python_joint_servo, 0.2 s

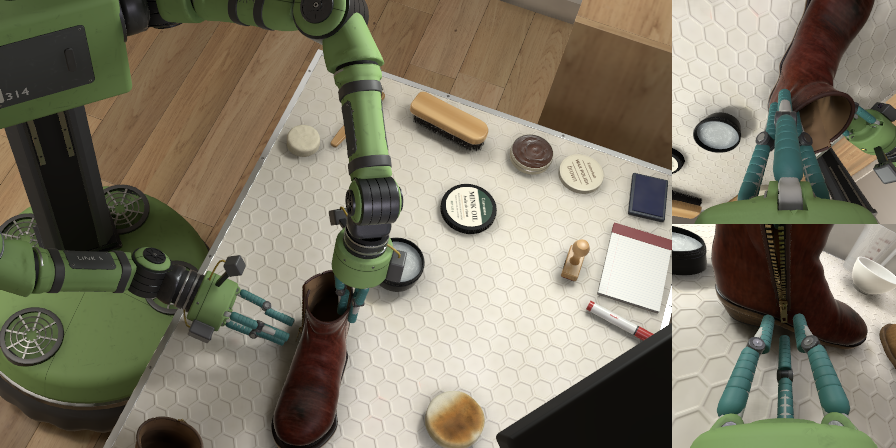R joints 73 -2 -117 76 -28 -37 -110, 552 225 847, 64 73 -23, 60 -29 75, 26. L joints -60 138 36 73 131 -55 34, 590 321 923, 19 -17 -97, 38 -90 23, 11. Torso joints 679. Camera 1231 -73 2370, -46 26 -85, 40 92 6
right.servo_j([1.280, -0.028, -2.035, 1.329, -0.492, -0.642, -1.920])
right.gripper.move(0.026)
left.servo_j([-1.047, 2.415, 0.626, 1.280, 2.286, -0.962, 0.594])
left.gripper.move(0.011)
torso.move(0.679)

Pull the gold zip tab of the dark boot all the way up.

right.servo_j([1.268, -0.070, -2.027, 1.246, -0.484, -0.605, -1.909])
left.servo_j([-1.044, 2.414, 0.624, 1.286, 2.282, -0.956, 0.599])
left.gripper.move(0.000)
